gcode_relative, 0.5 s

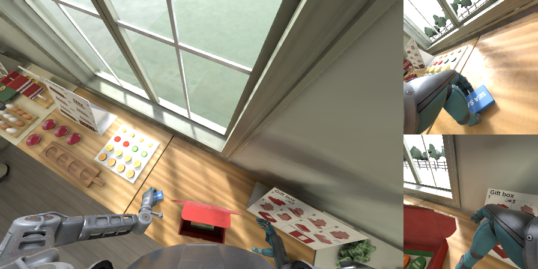R 12 -253 221, 18 51 -84, 94 -34 0, 96, tips 15 -12 123, 24 106 124, 6 106 125, -10 41 66. L 160 301 15, -1 1 -100, -96 -28 0, 48, tips 15 -13 124, 23 -77 125, 6 -76 125, -10 -40 66. Base. Head 0 69. Camera 216 0 963, 36 0 -93, 0 -100 0

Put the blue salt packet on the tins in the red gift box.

T2 G91 G1 X-1.5 Y-2.6 Z17.7 A0.0 B0.0 C-0.8 S29.8
T2 M100 (thumb) 1.0 -11.3 -1.7
T2 M100 (index) -0.8 7.3 -0.9
T2 M100 (middle) -0.8 7.1 -1.9
T2 M100 (ring) 0.0 -0.1 -5.9
